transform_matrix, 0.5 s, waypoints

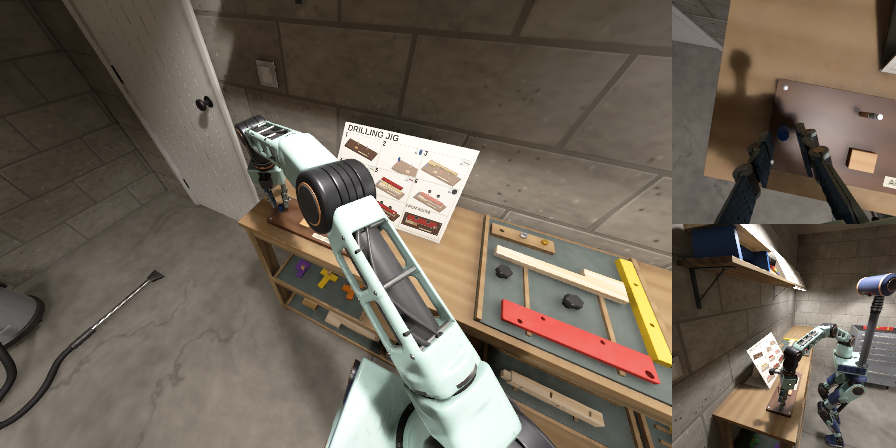R 419 607 66, 16 7 -98, 43 -90 0, 32. Base. Camera -10 170 607, 59 29 -75, 45 -89 0
matrix: 0.891 0.426 0.159 0.419 0.419 -0.905 0.074 0.607 0.176 0.001 -0.984 0.066; gripper: 0.032
base: 0.000 0.000 0.000

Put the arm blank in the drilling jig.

matrix: 0.825 0.551 0.125 0.439 0.545 -0.834 0.083 0.490 0.150 0.000 -0.989 0.106
